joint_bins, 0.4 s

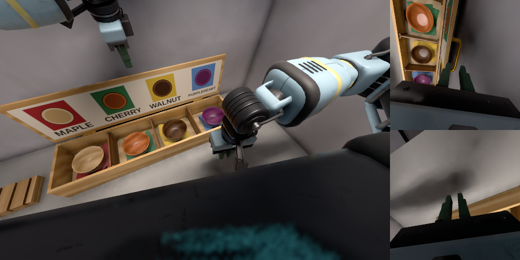R joints 116 41 -102 139 -92 82 -83, 301 -146 150, -1 0 -100, 0 100 0, 15. L joints 129 18 -96 71 96 -91 -27, 603 115 333, 22 5 -97, 96 20 22, 21. Torso joints 463. Base. Head -12 55. Camera 147 -14 549, 56 -11 -82, -20 -98 0

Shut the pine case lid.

128 128 128 128 128 128 128 34 125 132 125 137 119 136 132 42 128 128 128 128 128 128
